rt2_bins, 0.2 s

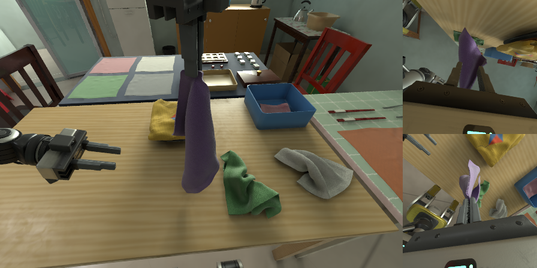R 380 -21 1122, 4 0 -100, 84 -54 3, 4. L 375 185 908, -2 -95 -31, 100 -2 0, 36. Base. Head -6 46. Camera 120 -8 1233, 69 -7 -72, -10 -99 0

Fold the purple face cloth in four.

0 127 128 126 126 128 155 255 128 128 128 128 128 128 172 128 128 128 128 128
